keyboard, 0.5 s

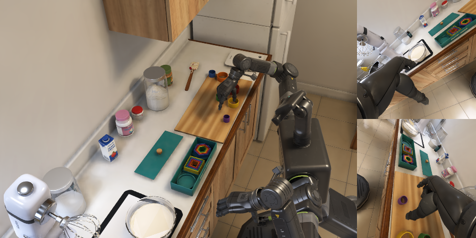R 172 1207 1373, 0 100 -2, -79 -1 -61, 58, tips 15 -3 125, 15 97 126, 6 44 74, -10 40 66, -21 39 59. L 134 1047 640, 0 100 0, 90 0 -43, 96, tips 15 12 123, 21 -106 124, 4 -106 125, -13 -107 122, -28 -104 102. Base. Camera 1331, -4 69 73, 100 6 0

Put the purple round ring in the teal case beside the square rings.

R> d1 s7 i1 q4
